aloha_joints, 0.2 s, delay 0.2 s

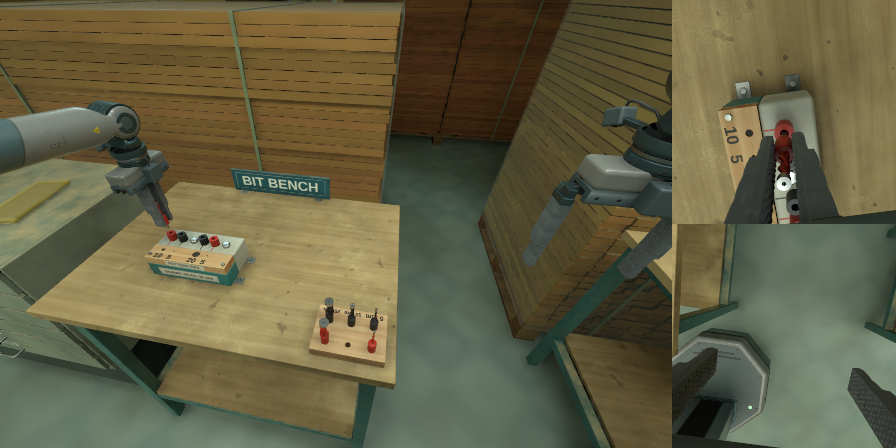R joints 105 57 -83 118 -73 103 -116, 499 -302 280, 0 0 -100, 0 -100 0, 128. L joints 105 63 -111 77 -82 84 -78, 626 567 141, 0 0 -100, 100 -1 0, 17. Torso joints 717. Base. Camera 139 16 603, 76 14 -64, 18 -98 0
[1.833, 1.100, -1.930, 1.345, -1.427, 1.472, -1.360, 0.13, 1.836, 0.991, -1.452, 2.059, -1.278, 1.799, -2.030, 1.00, 0.717, 0.000, 0.000, 0.000]

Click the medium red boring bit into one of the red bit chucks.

[1.794, 1.099, -1.932, 1.347, -1.436, 1.432, -1.355, 0.00, 1.836, 0.992, -1.452, 2.060, -1.278, 1.799, -2.030, 1.00, 0.717, 0.000, 0.000, 0.000]
